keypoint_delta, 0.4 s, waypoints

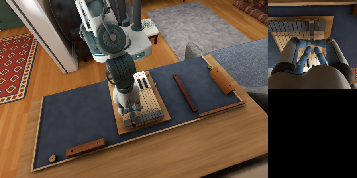R -54 528 256, 0 100 0, -87 0 50, 17, tips 0 -18 156, 17 0 157, 0 19 157, -16 0 157. Base. Camera 621, -5 83 56, 100 6 0

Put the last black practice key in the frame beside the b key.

R501507499486500508512500494t500517491i472500482m500473483r526500484
